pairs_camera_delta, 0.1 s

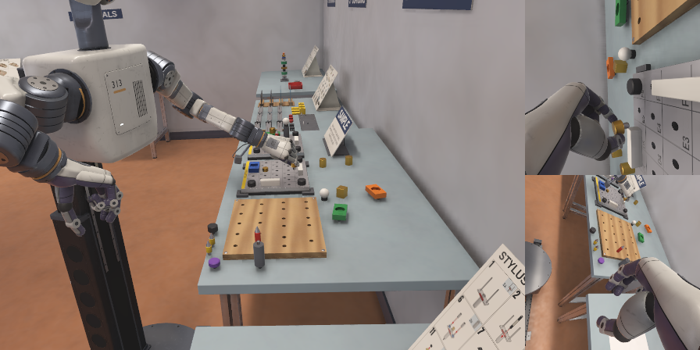R -300 82 710, 5 92 39, 54 -36 76, 39, tips 15 20 124, 24 74 126, 6 74 125, -10 40 66, -22 39 59. L 110 -42 1438, 59 44 68, -69 -15 70, 8, tips 15 -31 124, 15 -63 125, 6 -45 63, -10 -43 56, -22 -42 51. Base. Camera 589, -5 -92 -39

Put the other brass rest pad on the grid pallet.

R: position x=+0 y=+0 z=+0 thumb thumb_x=+0 thumb_y=+0 thumb_z=+0 index index_x=-1 index_y=+0 index_z=+0 middle middle_x=+0 middle_y=+1 middle_z=+0 ring ring_x=+0 ring_y=+0 ring_z=+0 little little_x=+0 little_y=+0 little_z=+0 | L: position x=-16 y=+1 z=+22 rotation rx=+8.0 ry=+1.5 rz=-0.8 grip=-8 thumb thumb_x=+1 thumb_y=-9 thumb_z=-2 index index_x=+2 index_y=+10 index_z=-3 middle middle_x=+0 middle_y=+0 middle_z=+0 ring ring_x=+0 ring_y=+0 ring_z=+0 little little_x=+0 little_y=+0 little_z=+0
